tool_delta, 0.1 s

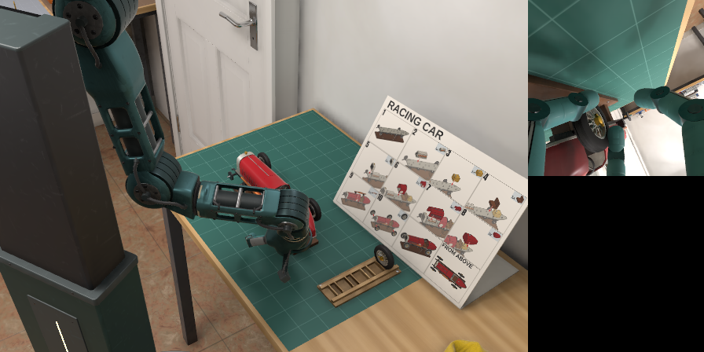R -12 933 969, -43 61 66, -70 -69 18, 41, tips 0 -28 152, 26 15 153, -25 14 152. Base. Camera 997, -1 62 78, 100 2 0

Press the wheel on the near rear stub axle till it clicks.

R477487500502498500504t500497501i500501500m498501500 B500500500
